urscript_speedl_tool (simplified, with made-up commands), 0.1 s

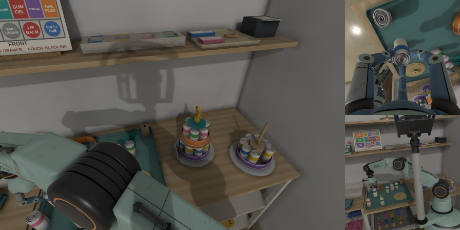R -424 545 269, 5 99 10, 49 -11 87, 38, tips 0 -28 146, 23 13 146, -23 13 146. Base. Camera 729, 0 63 78, 100 0 0

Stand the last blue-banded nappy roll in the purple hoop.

speedl(in_tool([-0.136, 0.116, -0.053, 0.00, 0.02, -0.13]), a=5)
rq_move(213)
set_thumb([0.000, 0.000, 0.000])
set_index([0.000, 0.000, 0.000])
set_middle([0.000, 0.000, 0.000])
set_base([0.000, 0.000, 0.00])
